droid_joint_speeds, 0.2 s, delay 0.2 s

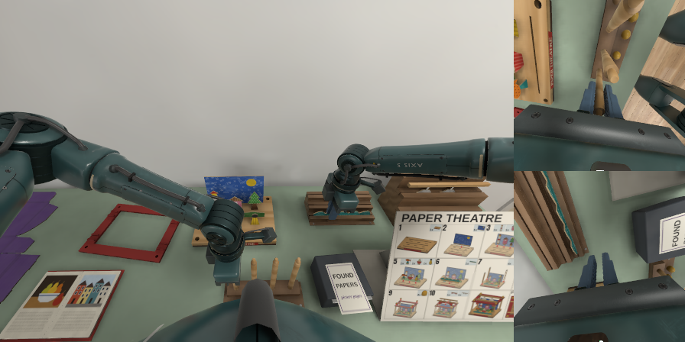R joints 95 41 -120 93 -87 63 -41, 481 -230 132, 0 0 -100, -100 -2 0, 12. L joints 92 22 -118 121 77 -66 13, 307 57 133, 0 0 -100, -100 -2 0, 16. Torso joints 472. Base. Head 0 41. Camera 113 0 628, 75 0 -66, 0 -100 0

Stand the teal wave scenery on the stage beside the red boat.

[-0.03, 0.02, 0.00, -0.05, 0.00, -0.02, -0.06, 0.89, 0.06, 0.02, 0.05, 0.03, 0.08, -0.04, -0.02, 1.00, 0.000, 0.000, 0.000, 0.00, 0.00, 0.00]
